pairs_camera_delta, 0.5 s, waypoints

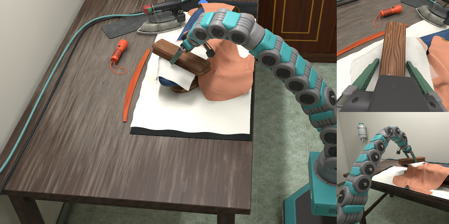R 48 -223 1927, -36 35 87, 69 -53 50, 80. Camera 2047, -7 -74 -67

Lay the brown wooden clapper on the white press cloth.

position x=+8 y=-5 z=-19 rotation rx=-0.4 ry=-0.1 rz=+0.2
